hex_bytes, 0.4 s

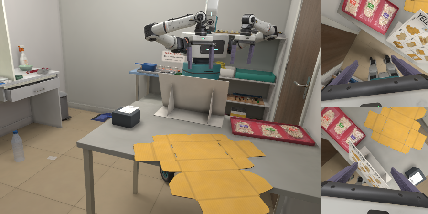R 236 201 1288, 7 98 -16, -91 0 -40, 128. L 530 188 1489, 0 100 0, -92 0 -40, 128. Base. Camera 531, 2 33 94, 100 -6 0

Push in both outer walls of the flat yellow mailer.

8097EC8068008008000007FD7F180380080080000083F80278D
